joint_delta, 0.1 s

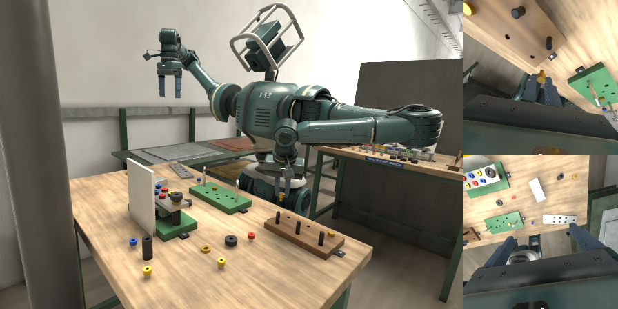R joints -12 128 43 114 -45 96 -134, 323 -263 376, 0 0 -100, 0 -100 0, 110. L joints 90 79 -101 140 -79 83 -91, 228 244 105, -29 -16 -94, 50 -87 -1, 17. Torso joints 429. Base. Camera 854 651 402, -68 -69 -25, -72 69 5

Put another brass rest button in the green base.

R500499499501499499500500 L516375523489534476610483 T501 B500500500
